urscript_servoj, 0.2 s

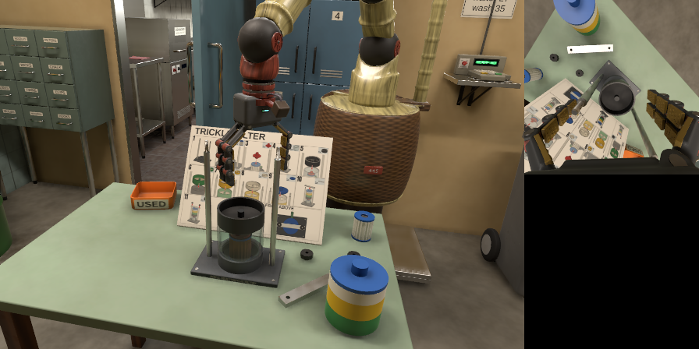R joints 33 34 24 71 0 51 110, 610 -369 253, 0 0 -100, 60 -80 0, 132. Torso joints 302. Camera 1337 -331 572, -92 -3 -40, -5 100 4
servoj([0.5694, 0.5860, 0.4256, 1.2411, 0.0037, 0.8880, 1.9232])
rq_move(0)
set_torso([0.302])

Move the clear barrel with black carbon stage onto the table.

servoj([0.6166, 0.6158, 0.4397, 1.2315, -0.0063, 0.8528, 1.8832])
